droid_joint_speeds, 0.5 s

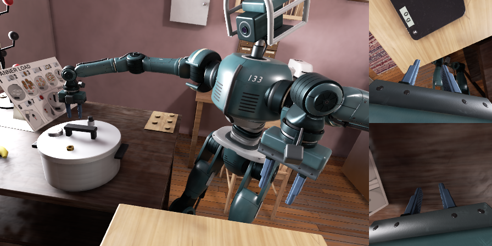R joints 80 67 -96 40 100 -77 102, 432 -662 76, -1 0 -100, -76 65 1, 38. L joints 118 65 -101 112 -74 99 -132, 396 298 286, 0 0 -100, 0 -100 0, 48. Torso joints 401. Base. Camera 807 380 588, -68 -59 -44, -69 71 12

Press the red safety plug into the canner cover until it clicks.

[-0.01, 0.00, 0.01, -0.02, 0.01, 0.00, -0.01, 0.66, 0.01, 0.00, 0.00, 0.01, 0.00, 0.00, 0.01, 0.57, 0.000, 0.057, 0.049, 0.208]
